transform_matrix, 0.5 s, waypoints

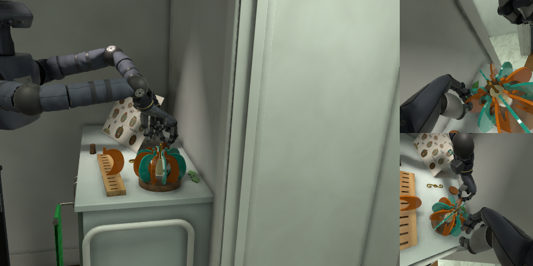R 660 -140 1181, 0 0 -100, 34 94 0, 12, tips 15 33 124, 24 61 126, 6 60 125, -10 41 66, -21 39 60. L 684 59 1100, 5 0 -100, -99 16 -5, 2, tips 15 -38 124, 24 -55 125, 7 -54 125, -10 -42 56, -22 -42 51. Base. Camera 961 -1422 1592, -9 95 -28, 99 11 5
right matrix: -0.941 0.340 0.004 0.660 0.340 0.941 0.001 -0.140 -0.003 0.002 -1.000 1.181; gripper: 0.012; thumb: 0.015 0.033 0.124; index: 0.024 0.061 0.126; middle: 0.006 0.060 0.125; ring: -0.010 0.041 0.066; little: -0.021 0.039 0.060
left matrix: -0.155 -0.987 0.048 0.684 -0.988 0.155 -0.002 0.059 -0.005 -0.048 -0.999 1.100; gripper: 0.002; thumb: 0.015 -0.038 0.124; index: 0.024 -0.055 0.125; middle: 0.007 -0.054 0.125; ring: -0.010 -0.042 0.056; little: -0.022 -0.042 0.051
base: 0.000 0.000 0.000

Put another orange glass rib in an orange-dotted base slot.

right gripper: 0.013; ring: -0.010 0.041 0.065
left matrix: -0.155 -0.987 0.048 0.683 -0.988 0.155 -0.003 0.060 -0.005 -0.048 -0.999 1.081; gripper: 0.000; thumb: 0.016 -0.048 0.121; index: 0.023 -0.050 0.123; middle: 0.006 -0.049 0.123; ring: -0.010 -0.042 0.057
